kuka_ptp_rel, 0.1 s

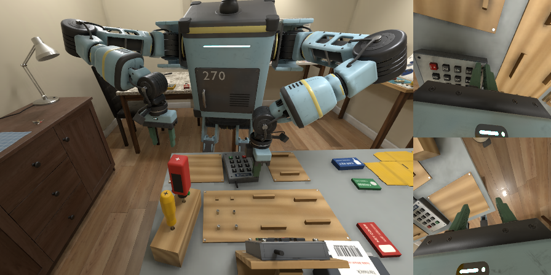R joints 123 46 -123 127 87 -66 -98, 368 -201 134, 0 1 -100, -7 -100 -1, 60. L joints 112 29 -127 116 77 -57 10, 372 137 37, 1 0 -100, 99 17 1, 8. Torso joints 476. Base. Camera 901 62 510, -83 -16 -53, -17 98 -3

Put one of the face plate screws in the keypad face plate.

L: PTP_REL {A1 -0.03, A2 -0.03, A3 0.00, A4 -0.06, A5 0.00, A6 0.00, A7 0.00}
L: GRIP(13.8)
